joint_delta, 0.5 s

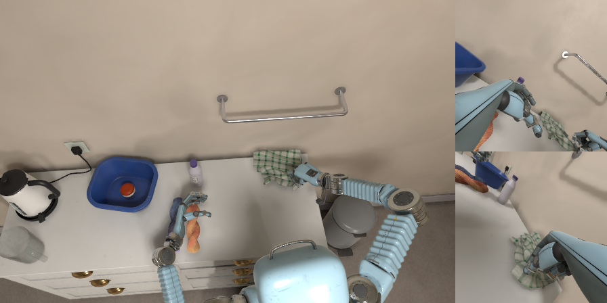R joints 82 63 -113 90 35 1 60, 585 -165 887, 0 0 -100, 75 66 0, 0, tips 18 79 127, 18 95 126, 7 66 81, -9 64 58, -22 62 51. L joints -9 21 22 115 86 -52 24, 455 233 1002, 16 -96 -24, -99 -17 0, 56, tips 16 -53 128, 25 -125 128, 6 -125 127, -11 -126 123, -28 -129 106. Torso joints 443. Camera -44 156 2232, 52 -2 -86, -7 -100 -2

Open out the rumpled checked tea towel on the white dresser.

R395591737759434126631500t499517493i503482495m501499496r499500500l501500500 L500500500501499500501499t500499500i500500500m500500500r500500500l500500500
